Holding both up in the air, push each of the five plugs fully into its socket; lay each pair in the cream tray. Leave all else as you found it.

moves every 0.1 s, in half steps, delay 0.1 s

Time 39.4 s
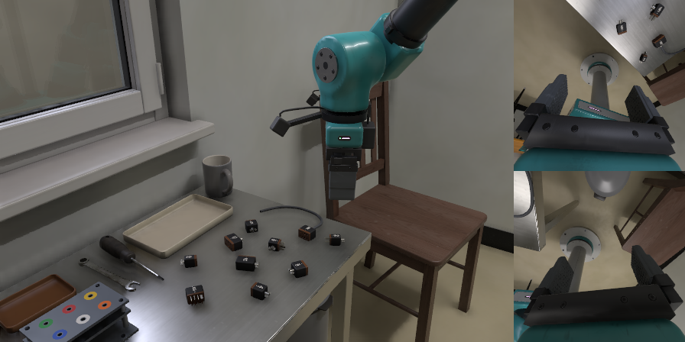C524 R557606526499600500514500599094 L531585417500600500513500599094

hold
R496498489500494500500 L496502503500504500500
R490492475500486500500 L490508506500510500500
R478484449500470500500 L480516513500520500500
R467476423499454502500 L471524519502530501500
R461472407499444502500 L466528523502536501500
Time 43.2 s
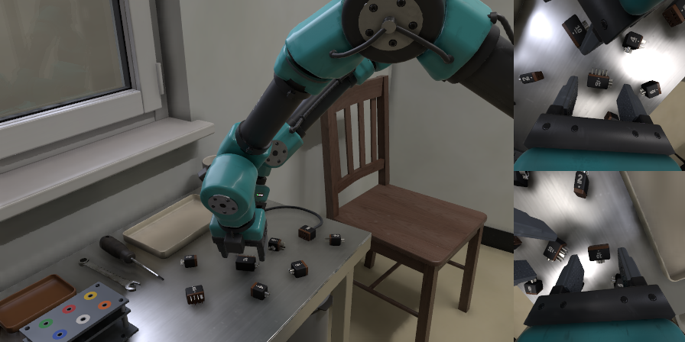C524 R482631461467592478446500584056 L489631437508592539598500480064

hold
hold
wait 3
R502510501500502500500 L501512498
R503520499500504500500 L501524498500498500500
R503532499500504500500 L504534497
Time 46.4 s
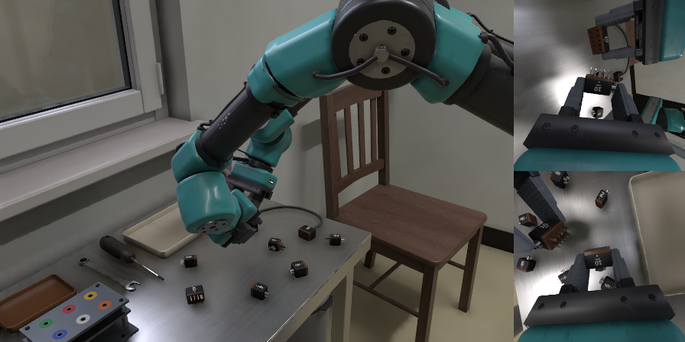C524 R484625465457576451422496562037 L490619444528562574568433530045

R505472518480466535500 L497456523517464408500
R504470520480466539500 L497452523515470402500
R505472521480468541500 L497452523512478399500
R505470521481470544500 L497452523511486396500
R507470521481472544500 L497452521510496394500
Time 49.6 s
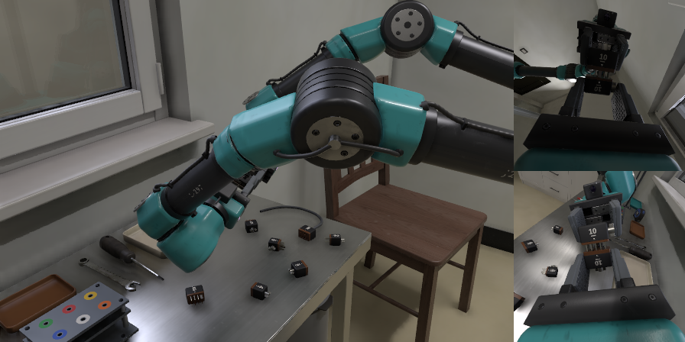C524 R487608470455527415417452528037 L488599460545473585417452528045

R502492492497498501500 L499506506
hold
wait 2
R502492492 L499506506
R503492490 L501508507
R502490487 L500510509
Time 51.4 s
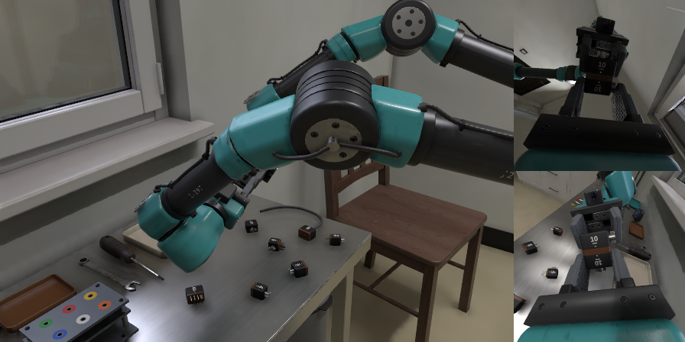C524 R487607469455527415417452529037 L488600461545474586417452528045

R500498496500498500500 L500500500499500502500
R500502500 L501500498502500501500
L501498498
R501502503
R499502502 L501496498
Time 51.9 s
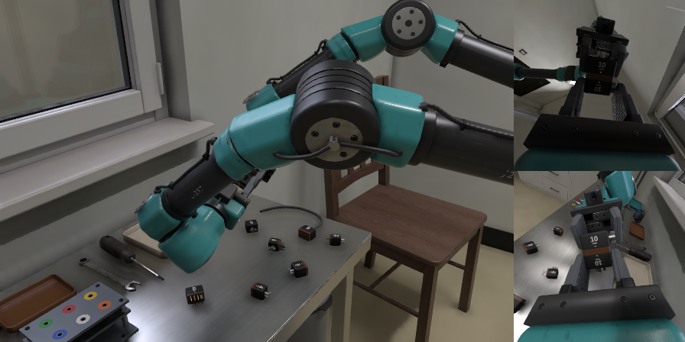C524 R487607469455527415417451528037 L488600461544473586417452528045

hold
hold
hold
R501504503500500500518
hold
L501498498
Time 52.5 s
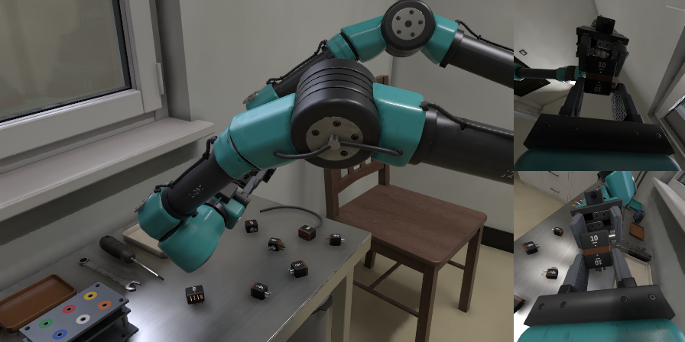C524 R487607469455526414417451528044 L488599461544473586417452528045

R500498500
hold
hold
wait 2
R502502505
R504502515 L501498498
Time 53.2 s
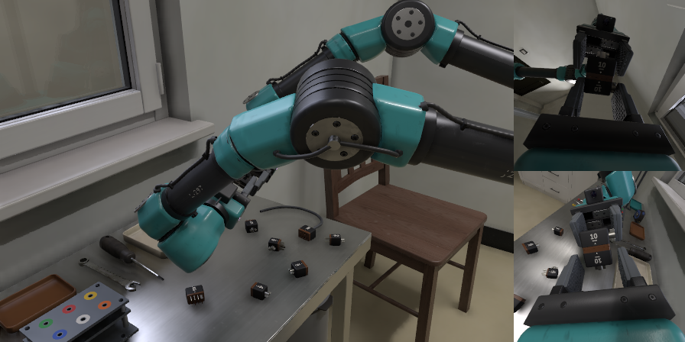C524 R487607469455526414417451528055 L488599460544473585417452528045

R508504529502502496500 L496498498496496507500
R516506539505502494500 L490504502493490519500
R523508534512506488500 L483512512488484534500
R530508521520510481500 L476522522480478550500
R534506508526514475490 L469526527476476562500
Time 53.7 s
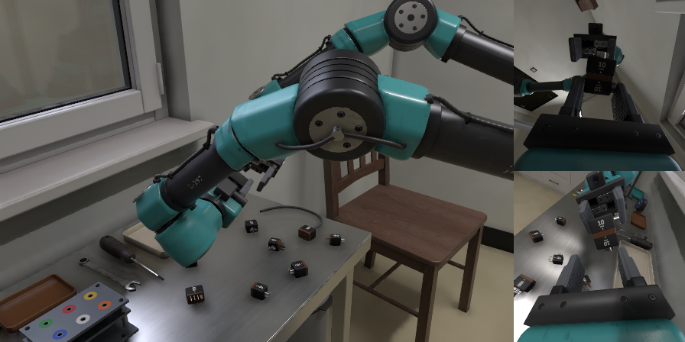C524 R491609477455535418415455528055 L485601462540487591425439525045

R537508503530518470500 L466528528472478566500
R538508499533518469500 L466530528469482567500
R539506502532520471500 L467528526467488566500
R539506502532522471500 L467530526465492565500
R539506502534522472500 L464528523463496566500
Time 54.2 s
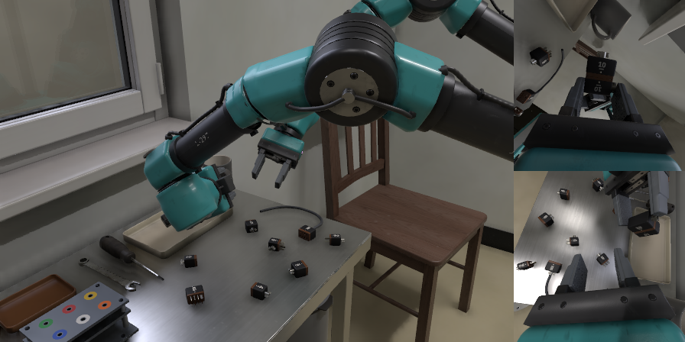C524 R502610478456566440410470533045 L476609469519531593468412536045

R538506501533520474500 L465528521460500563500
R533504501529520478500 L470524521462504555500
R530504502527520482500 L471522519462506550500
R521502502520514487500 L469524518456510552500
R513502500513510491500 L469526518453512550500
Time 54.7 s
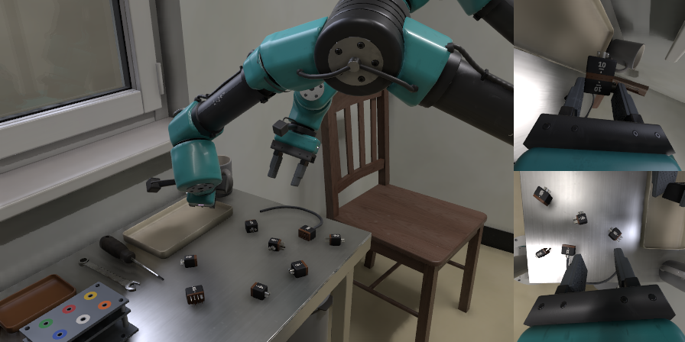C524 R511611478463587467412479543045 L467616474495567575516427566045

R507502499 L473522518457512541500
L477516515463512533500
R500500500502500501500 L479514512466510528500
L481514511467510526500
L483514512466512523500
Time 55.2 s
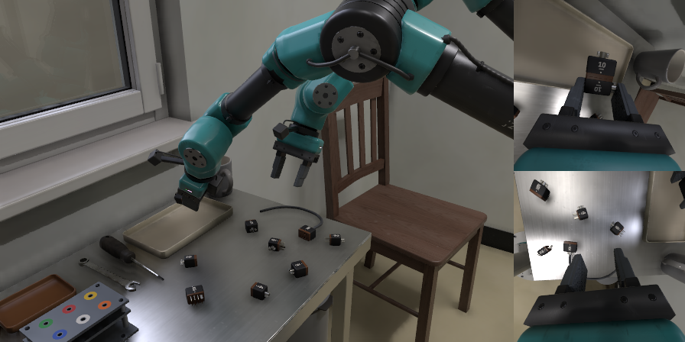C524 R512612478464589472413479545045 L460621478476584548544465583045

L483514512467512522500
L482514509469510518500
L487512509472508515500
L490508506480506513500
L495504502
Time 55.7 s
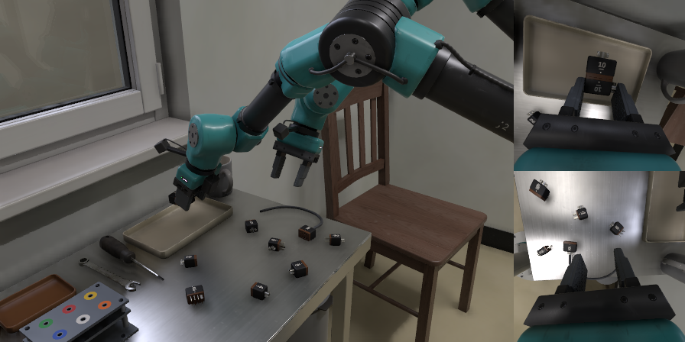C524 R512612478464589472413479545045 L455624481465590526556498583045

L498502499
L500500500500500500500
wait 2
L492510503
L484522505
L478536509500502500500
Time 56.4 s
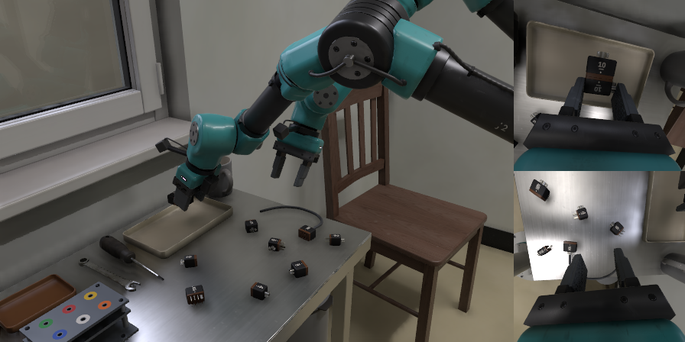C524 R512612478464589472413479545045 L454625481464590525557500582045

L473544509
L480546508
L489536504
L497524501
L498514499500500500510
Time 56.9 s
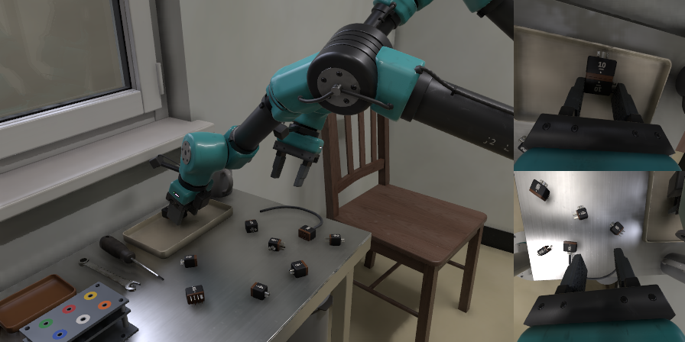C524 R512612478464589472413479545045 L449636483464590525557500582045

L500508500500500500506
L500506500
hold
hold
hold
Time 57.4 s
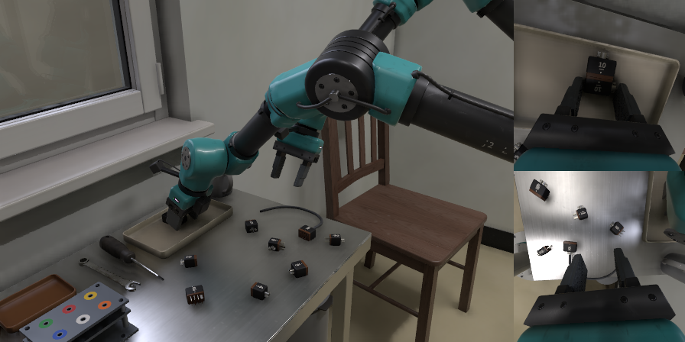C524 R512612478464589472413479545045 L449638483464590525557500582051

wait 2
L501486498
L504472496498504499500
L524462483490522497500
L544464466485542495494
L560476451483556494500
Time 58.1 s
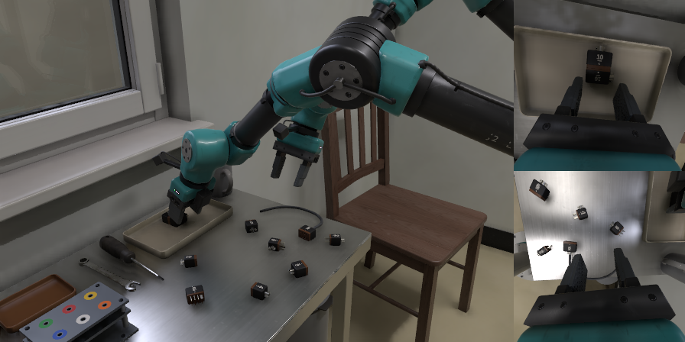C524 R512612478464589472413479545045 L453632480468592525566503575051

L570492445481566493500
L576500442482570491500
L577502440485572490500
L578500438487576491500
L577500440492576489500
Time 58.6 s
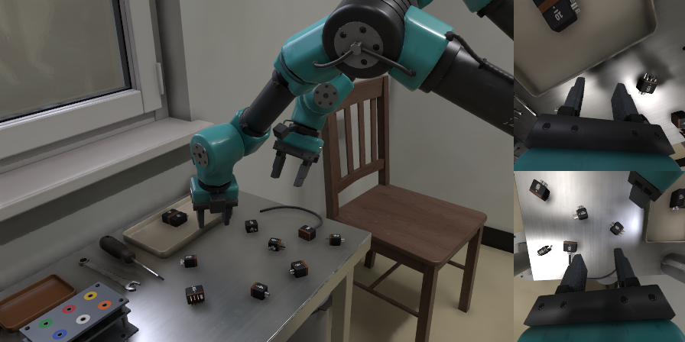C524 R512612478464589472413479545045 L472630465490597524598505520045

L580498437495578488500
L584500434497580487500
L584500434502582487500
L585498433507582486500
L588496430512584484500
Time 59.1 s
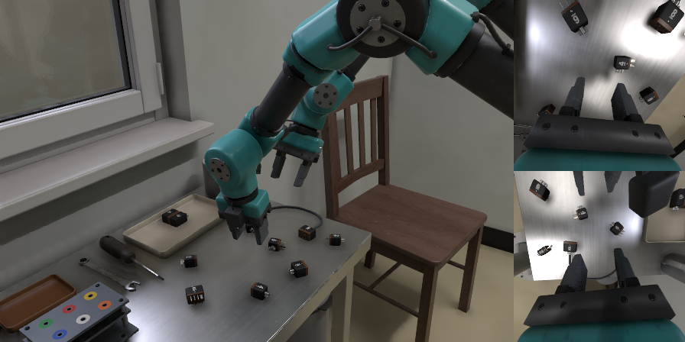C524 R512612478464589472413479545045 L494630448516597519585496448045

L588498430517584484500
L576498442518572487500
L555498456514554489500
L531500473508532493500
L515500487
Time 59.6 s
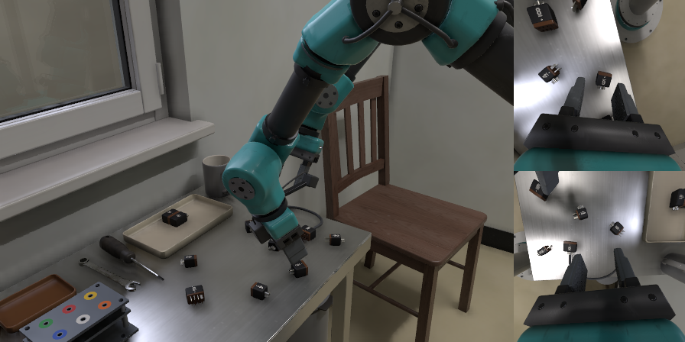C524 R512612478464589472413479545045 L513629433538591515538500407045

L504500497
hold
hold
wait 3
L502512501
L502528501
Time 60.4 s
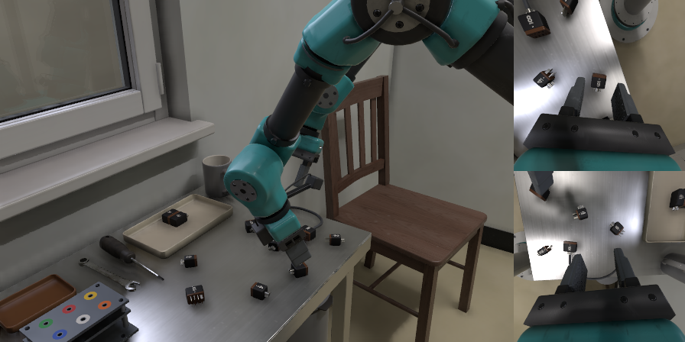C524 R512612478464589472413479545045 L514630432539591515535500406045

L502540501
L502544501500498500500
L500536500
L500522500500498500460
L500508500500500500460
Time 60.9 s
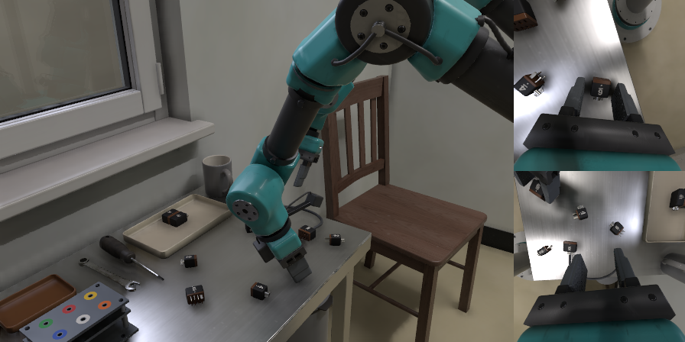C524 R512612478464589472413479545045 L515639433539591515536500407045

L500504500500500500460
L500502500500500500465
hold
hold
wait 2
R497504501497512492500 L501490498
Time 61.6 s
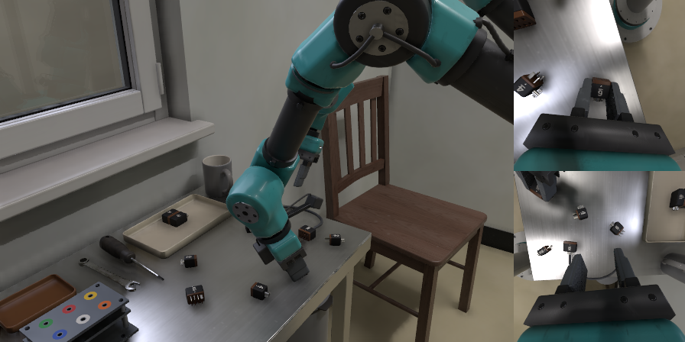C524 R512612478464589472413479545045 L515640433539591515536500407026

R492508498495526484500 L498476499500498500500
R487512496493542479500 L485462504502494501500
R483518494494554472500 L471454505502488501500
R481518493495562471500 L454454508502480501500
R481518493498566472500 L437460511504472502500
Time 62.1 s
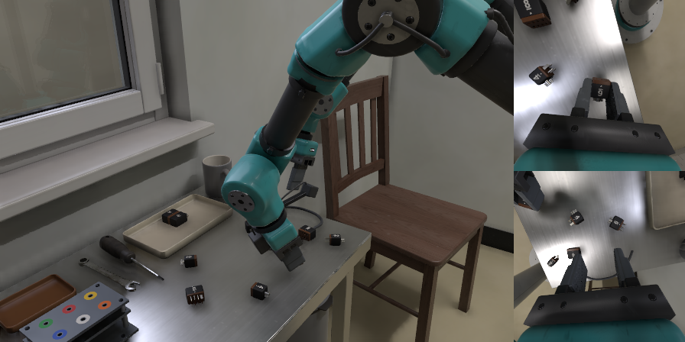C524 R509614478472593477428495569045 L511633433538591518541501409026

R480518495502568474500 L422464513504466502500
R479518494504570478500 L417466515506462501500
R478518496506572483500 L416464516506462501500
R478520496509574487500 L414464516506462501500
R479518497512574490500 L418466517507464499500
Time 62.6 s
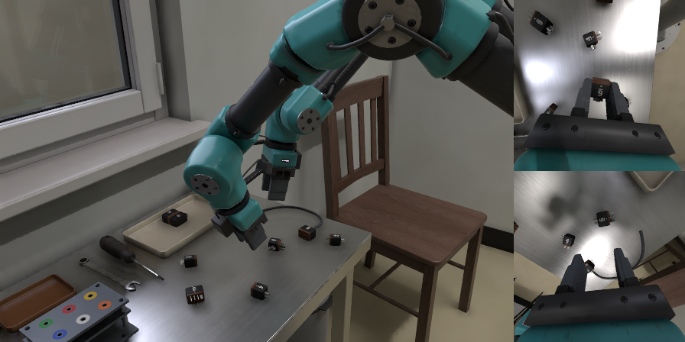C524 R504619476483598493485505599045 L491622437529590532567505426026

R480516495514576494500 L429472514508468497500
R479518497516578499500 L446478509505476498500
R478518496518578504500 L464486505504484500500
R478516496518578509500 L483494503
R476516495520580514500
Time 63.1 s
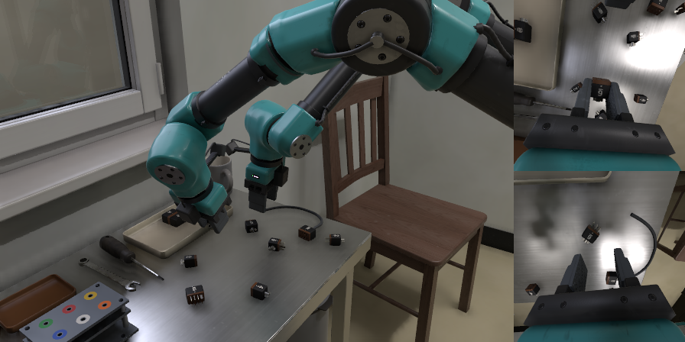C524 R498624475490598515553493584045 L474615440520588543584507446026

R477516497521578521500
R477516497521574526500
R481512497518558522500
R488510496512540517500
R494504499506522510500
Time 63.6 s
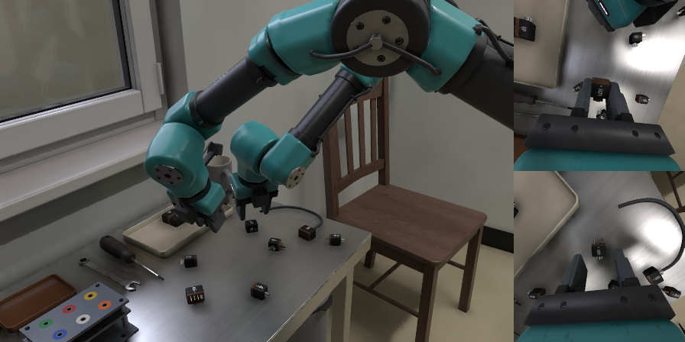C524 R492628474492592538595496530045 L474615440520588543584507447026

hold
hold
hold
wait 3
R502512501
R504528502
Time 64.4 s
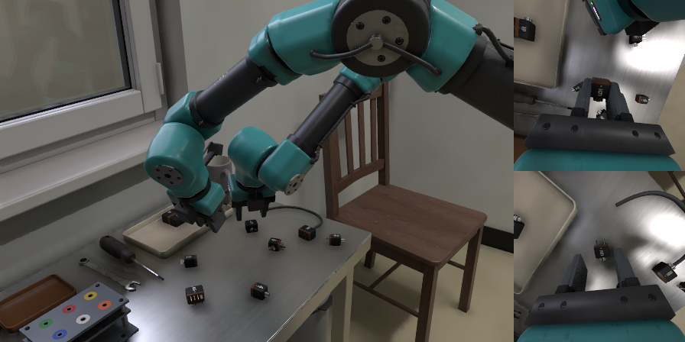C524 R491628474491591541598500521045 L474615440520588543584507446026

R504542502500498500500
R504546500
R504536500
R500522500499500502460
R500510500500500500460
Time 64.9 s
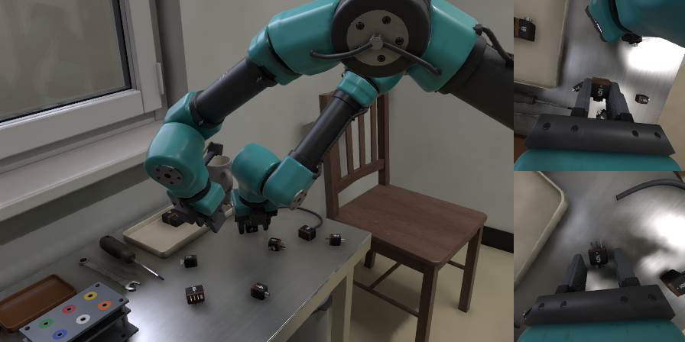C524 R492638474491591541598500522045 L474615440520588543584507446026

R500504500500500500460
R500500500500500500467
R500500500
hold
hold
hold
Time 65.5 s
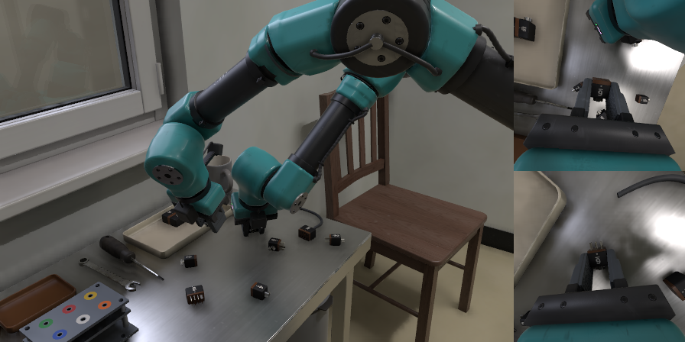C524 R492639474491591541598500522026 L474615440520588543584507446026

hold
R500486500 L503496504502490492500
R500472500499496497500 L505494507504478482500
R500460500492482485500 L510490512509462469500
R501458498483468471500 L513488515511452456500
R501468498476456468500 L513486513510454453500
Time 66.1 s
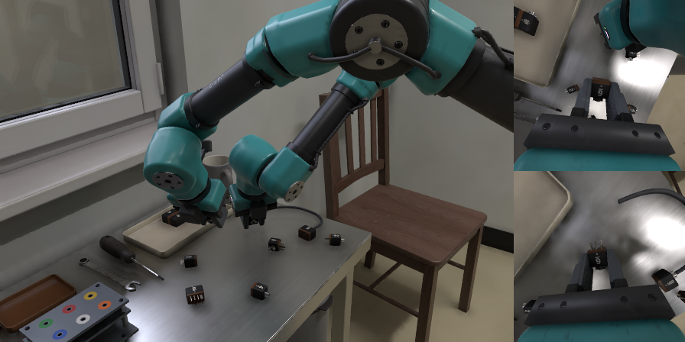C524 R492633474494593536595494531026 L475613442525582552594494466026

R503482499469448467500 L510488512509460455500
R502490501468446466500 L510488512508464457500
R500490500462444472500 L510488512506466456500
R501488498457438479500 L511488510506464452500
R501486498453436488500 L513488511505466449500
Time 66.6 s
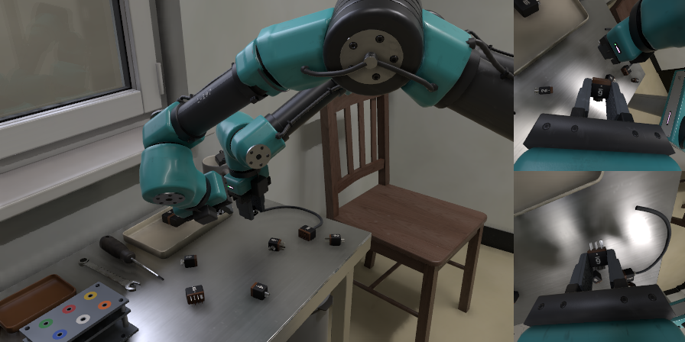C524 R493628474510599508564488576026 L478610445534565568589455499026

R499488497448432497500 L512486512505468445500
R498488499446434505500 L511484514503470444500
R496484498446432515500 L510484512503470439500
R496484498445432526500 L513486511502474436500
R496482500445434535500 L512486512501476434500
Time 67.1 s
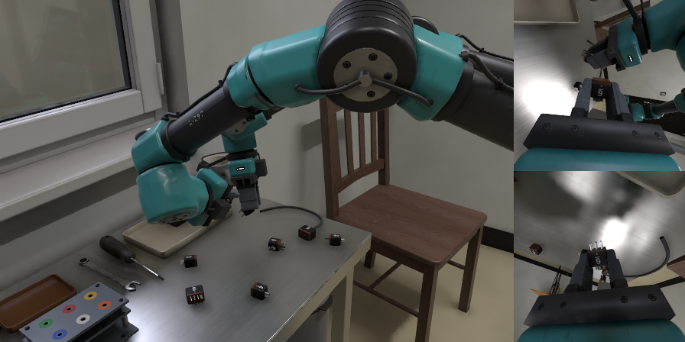C524 R492624473513594469505531595026 L481606448540542581550416519026

R493484501448440546500 L512484512501480436500
R493482501452446552500 L511484510501484436500
R493482501455450560500 L511486510500488433500
R495482502458454566500 L510486512501490431500
R495484502465462572500 L511484510500494433500
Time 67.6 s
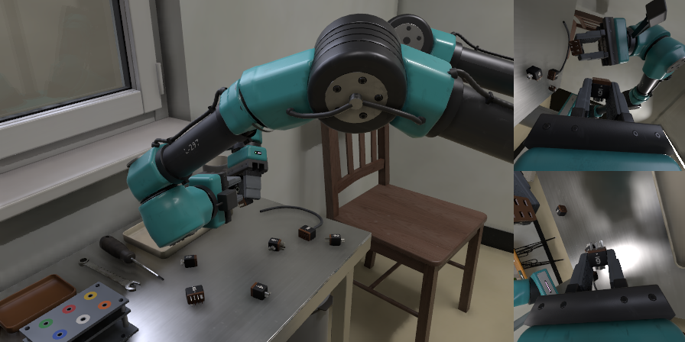C524 R490619473498574433438552559026 L485602452545515588487403523026

R492482503472468575500 L512484508499498435500
R494482504475474577500 L511486510499500435500
R494484504481480580500 L509486509498504437500
R493484505487486581500 L509486509499506439500
R495482506492492579500 L509488509500506446500
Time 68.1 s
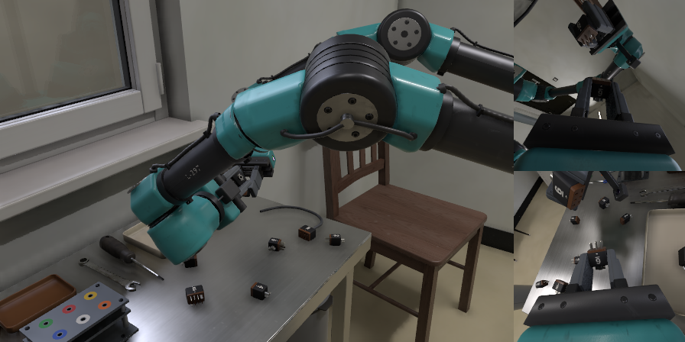C524 R488614473474547416405502531026 L487598454546488588434429525026

R496484503496496576500 L508492511500508455500
R496484500499498564500 L505496512500506469500
R496486494500500540500 L503504513501502485500
R498490490500500518500 L504506511
R498496490 L502504510
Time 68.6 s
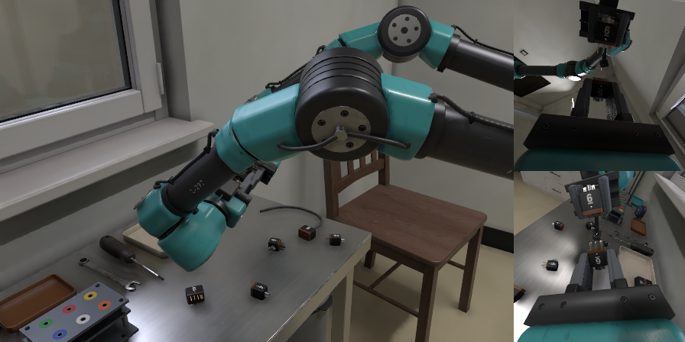C524 R487610473456526414417452528026 L489597457544475586417452528026

R499496493 L500502504500500500500
L499502502
hold
hold
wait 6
L500502500
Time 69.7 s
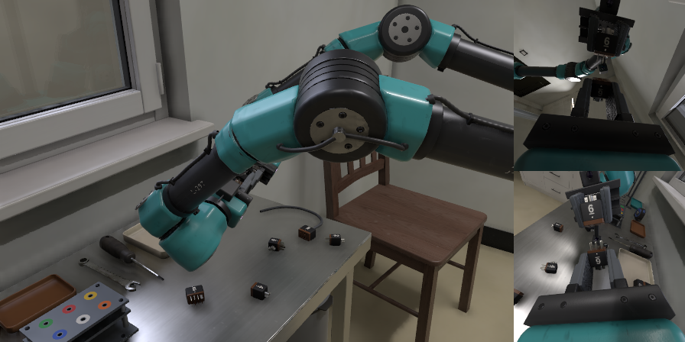C524 R487609472456526414417452528026 L489597458544475586417452528026

R501498498 L499504502
R500494496 L500506504
R501492494 L501506507
R501492494 L499506506
R501494494 L500506504
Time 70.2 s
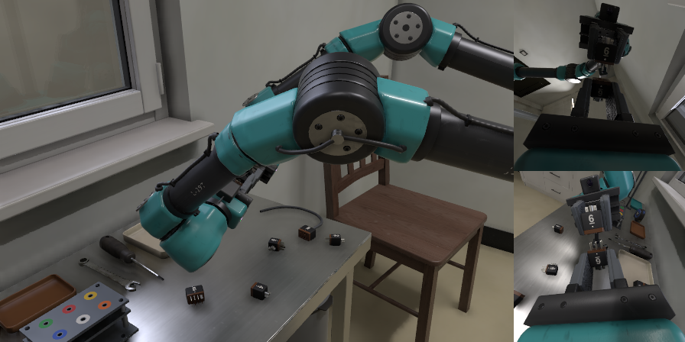C524 R487608471456526414417452528026 L489599459544475586417451528026

R498496495 L500504504
R500496496 L500504504
R501496494499500502500 L499504506498500499500
R501496494 L499506506
R501494494 L499506506
